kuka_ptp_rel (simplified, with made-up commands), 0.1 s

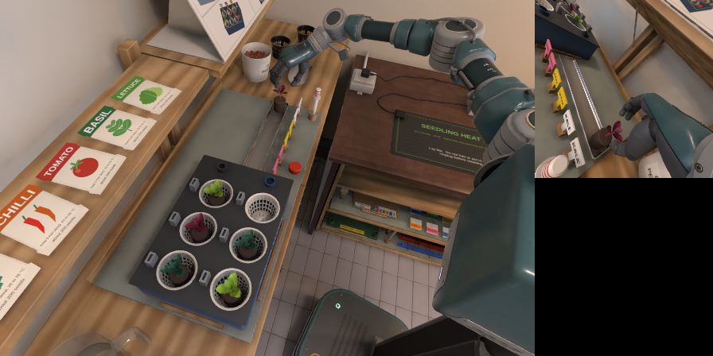R joints 82 66 -97 57 147 -55 -86, 613 -431 126, 22 13 -97, 60 76 24, 47, tips 15 16 124, 24 78 125, 6 78 125, -10 41 66, -22 39 60. Torso joints 692. Base. Camera 277 320 731, 26 -53 -81, -87 -50 5

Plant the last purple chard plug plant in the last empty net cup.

PTP_REL {A1 -3.48, A2 -0.89, A3 4.09, A4 -1.40, A5 -1.50, A6 -0.32, A7 -0.27}
GRIP(47.2)
SET_torso({t1 2.0})
